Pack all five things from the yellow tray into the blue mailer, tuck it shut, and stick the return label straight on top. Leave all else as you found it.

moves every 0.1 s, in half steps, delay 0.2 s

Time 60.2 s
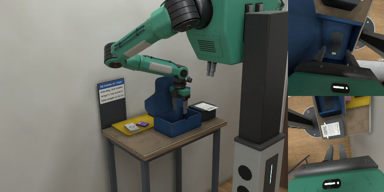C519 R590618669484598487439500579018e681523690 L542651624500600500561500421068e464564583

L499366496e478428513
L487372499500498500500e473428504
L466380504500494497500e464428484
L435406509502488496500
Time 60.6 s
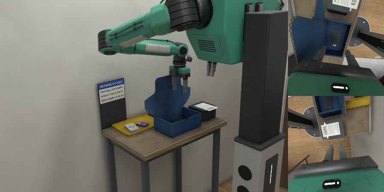C519 R590618669484598487439500579018e681523690 L542622624500600500561500421068e459549585

L402442517505482497500
L380472523505478497500
L372488523504478495500
L374502522504478495500
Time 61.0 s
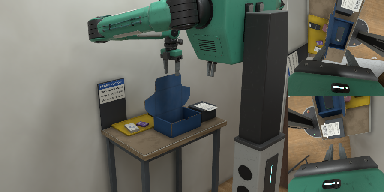C519 R590618669484598487439500579018e681523690 L529602627502600502567500426068e449536576

L376512526507478495500
L393538521505480497500e481510442
L417574514503484498500e494524467
L448604509503490500500
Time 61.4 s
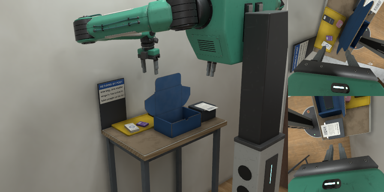C519 R590618669484598487439500579018e681523690 L501602633505600506579499438068e440535558

L476622504503496500500
L497630500
L503630498e523562516
L505626497
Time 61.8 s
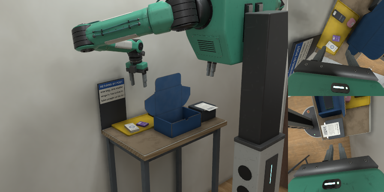C519 R590618669484598487439500579018e681523690 L488623635506599508584499445068e440543553

L503620498
L503604498
L503572498
L502540496
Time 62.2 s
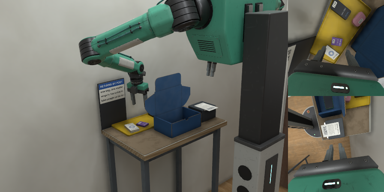C519 R590618669484598487439500579018e681523690 L488651635506599508583499445068e446557556

L500516497
hold
hold
hold
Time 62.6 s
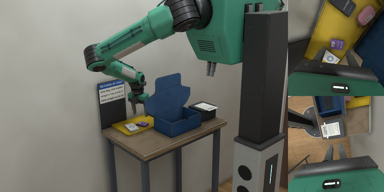C519 R590618669484598487439500579018e681523690 L489662635506599508583500445068e449563557

hold
L502498499
hold
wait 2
L503514498
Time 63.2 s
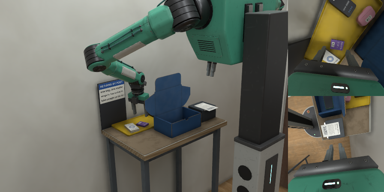C519 R590618669484598487439500579018e681523690 L489662635506599508583500445068e449563557

L504530499e513514515
L507548500e520522518
L508558501e524530517
L506552498
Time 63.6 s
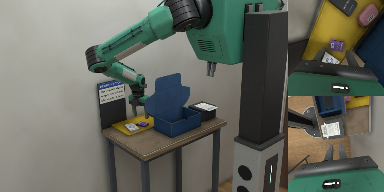C519 R590618669484598487439500579018e681523690 L489666635506599508583500445068e450564558

L503534498
L500516497
hold
hold
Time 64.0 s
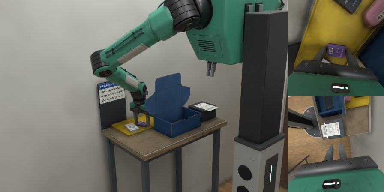C519 R590618669484598487439500579018e681523690 L491676636506599508583499445068e454570560

hold
L500498497500498500497
hold
L500498497500500500497
hold
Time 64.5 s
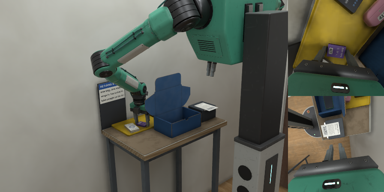C519 R590618669484598487439500579018e681523690 L491677636506599508584500445065e455570560

L500498497500500500497
hold
L500498497500500500497
hold
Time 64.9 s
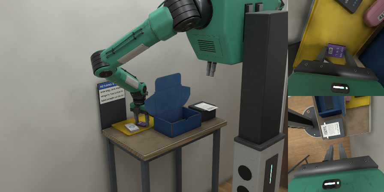C519 R590618669484598487439500579018e681523690 L491677636506599508584500445059e455570560

L499500498500500500497
hold
L500488497
L500468497
L499436498
L499406498e469452490
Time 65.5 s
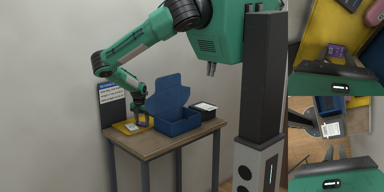C519 R590618669484598487439500579018e681523690 L491676635506600508584499445057e455570560

L500388497502494499500e465442488
L500378497500486500500
L500372497500474500500
L500374497499464498500
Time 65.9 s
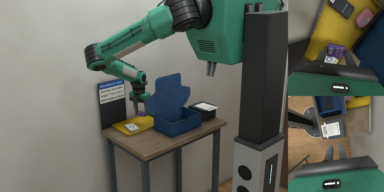C519 R590618669484598487439500579018e681523690 L490658636506599509585500447057e448561557

L498374497499460498500e478446489
L498374497500458500500
L508374497500456500500
L524382493499454498500
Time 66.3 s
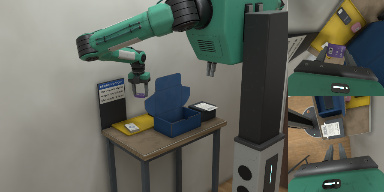C519 R590618669484598487439500579018e681523690 L490631636504599510595500468057e442549554

L552400491499450498500
L586430486499448498500e514486551
L609462482499452498500
L621484481499454498500
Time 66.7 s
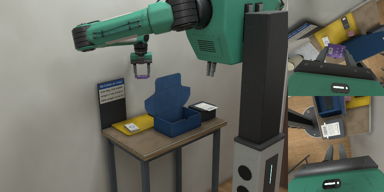C519 R590618669484598487439500579018e681523690 L495606635500599511600500503057e440541555

L624500482499456498500
L624504479500458500500
L614520479500462500500
L599546482499466498500e564552563
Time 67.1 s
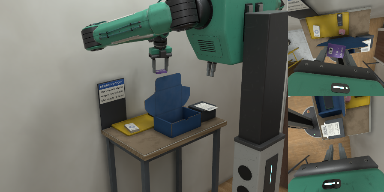C519 R590618669484598487439500579018e681523690 L520601632497599510593500537057e448545571

L573578486499474498500e552558537
L540604491500486500500
L515618494502494499500
L502622496
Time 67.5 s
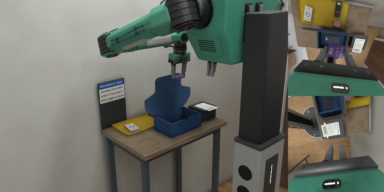C519 R590618669484598487439500579018e681523690 L542611628494599508581500559057e461556584

R499498496 L498620497e517550479
L498616497e520542483
L500594497
L500564497
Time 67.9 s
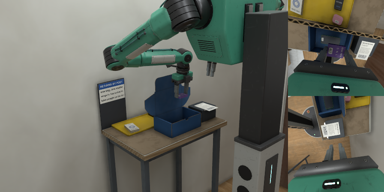C519 R590618669484598487439500579018e681523690 L544637628494599508579500561057e466569580

L500536497500500500500
L499516498
hold
hold
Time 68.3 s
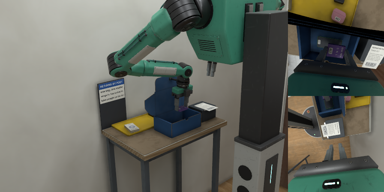C519 R590618669484598487439500579018e681523690 L544653628494599508579500561057e470576578

hold
L495516496
L492536496500502500500
L492560496e511518495
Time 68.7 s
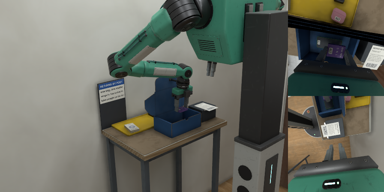C519 R590618669484598487439500579018e681523690 L544654628494599508579500561057e470576578

L498576497e518526495
L498572497e521526495
L500554497
L500534497
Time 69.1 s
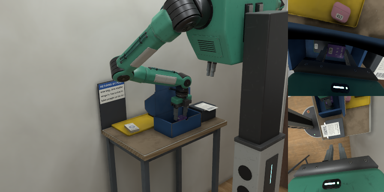C519 R590618669484598487439500579018e681523690 L543668628494600508580500560057e472580576

L500518497
L499508498
hold
hold
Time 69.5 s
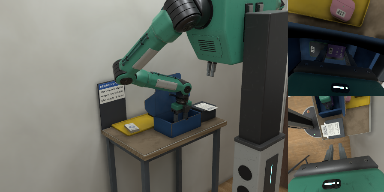C519 R590618669484598487439500579018e681523690 L543674628494600508580500560057e475584575

hold
L499504498500500500509
hold
hold
L500500497502500499500
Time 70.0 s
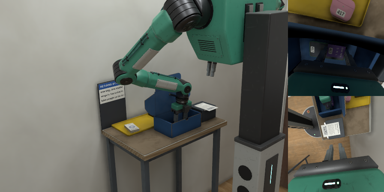C519 R590618669484598487439500579018e681523690 L543675628494600508580501560065e475584575

L500488497
L500468497
L499436498e479472508
L499404498e470458513
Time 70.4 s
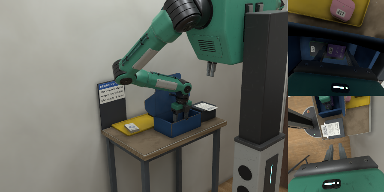C519 R590618669484598487439500579018e681523690 L543673628494600508580500560066e475584575

L499382498e467452516
L499374496e468448517
L499370496e472446519
L498370497e475444520
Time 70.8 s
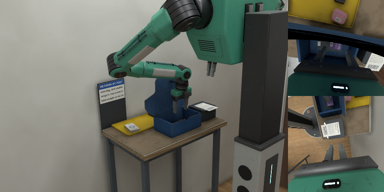C519 R590618669484598487439500579018e681523690 L542652628494599508580500560066e469576577

L489372495e474442516
L477374494e467436509
L454382493500502500500
L428398494501504502500
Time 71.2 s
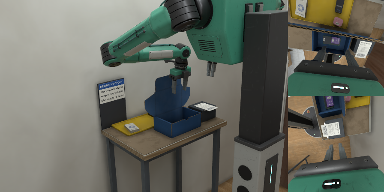C519 R590618669484598487439500579018e681523690 L541624628494599508580500560066e463564581

L404420492501504502500
L387446489501506502500
L375468490501506502500e440450408
L371486490502506503500e448458402
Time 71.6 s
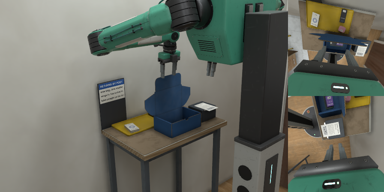C519 R590618669484598487439500579018e681523690 L524604627494599509581500558066e451550574

L374504491502506503500e461474403
L374522491504506502500e471486403
L385546490504506502500e481498418
L399572492502506503500e492512440
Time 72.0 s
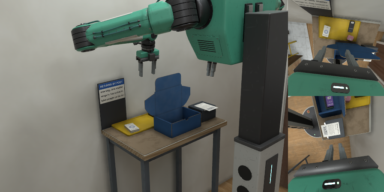C519 R590618669484598487439500579018e681523689 L497603626493599511584500554066e440541552

L423594495502508503500e500528458
L449610497504508502500e507538478
L472622498504506502500e513548494
L490624500504506502500e517554507
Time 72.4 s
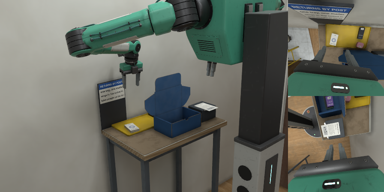C519 R590618669484598487439500579018e681523689 L477620624493599514587500549066e437543538

L500624497504506502500e522556514
L503620498504504502500e524558517
L504600499e523550518
L504568499
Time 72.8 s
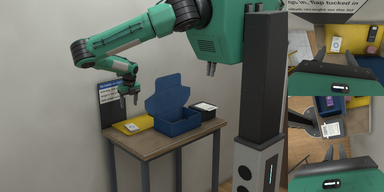C519 R590618669484598487439500579018e681523690 L474647624492598516589500545066e441554538

L503540498
L502516499
L502504499
hold
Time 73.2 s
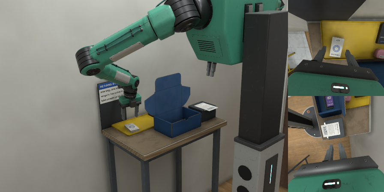C519 R590618669484598487439500579018e681523689 L474661624492598517589500545066e445562540

hold
hold
L503512498500502500497
L506532498
L508550497
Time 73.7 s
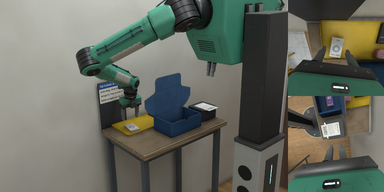C519 R590618669484598487439500579018e682523689 L474661624492598517589500545066e445563540

L508560497
L505550497e517524517
L502536496
L502518499
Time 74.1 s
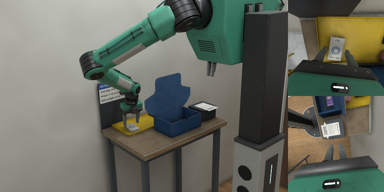C519 R590618669484598487439500579018e681523689 L476671624492598517590500544063e448568542

hold
hold
hold
L500498497500500500497
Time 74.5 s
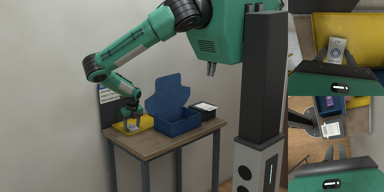C519 R590618669484598487439500579018e681523690 L476677624492598517590500544063e450570544

hold
L500498497500500500497
hold
L499498498500500500497
hold
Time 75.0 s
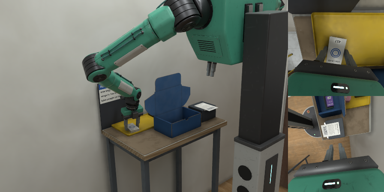C519 R590618669484598487439500579018e681523690 L476677624492598517590500544057e450570544

L500498497500500500497
hold
L500498497501500502497
hold
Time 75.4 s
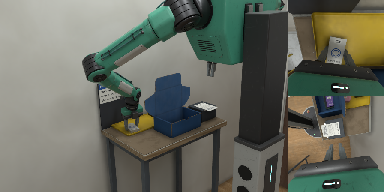C519 R590618669484598487439500579018e681523690 L476676624492598517590500544052e450570544

L500488497
L500468497
L500436500
L500404500e472452488
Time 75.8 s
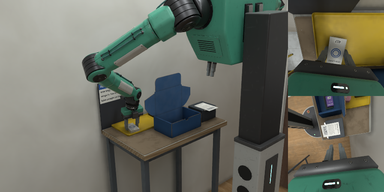C519 R590618669484598487439500579018e681523690 L476676624491598517590500544051e449570543

L499382498e468440486
L500376497500498500500e471442483
L500372497499496498500e475444486
L500374497499496498500e478444489
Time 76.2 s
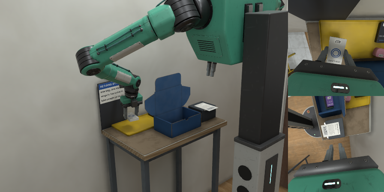C519 R590618669484598487439500579018e681523690 L476657624491598517590500544051e444561540

L502370499500494500500e480444489
L502374499500494500500e483446493
L502372499500494500500e485446496
L503374498e487446499
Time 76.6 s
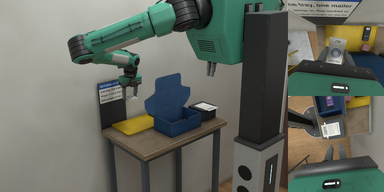C519 R590618669484598487439500579018e681523690 L476629624491598517588500547051e439548536

L520378498500494500500
L548392498500492500500
L579420501499494498500
L607454503499494498500
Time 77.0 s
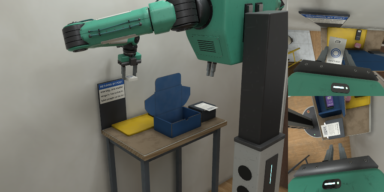C519 R590618669484598487439500579018e681523690 L477602624490598517586500551051e436537535

L623482504500494500500e523508599
L630496504500494500500e534516611
L629498503500494500500e543522614
L628500501499496498500e553524614
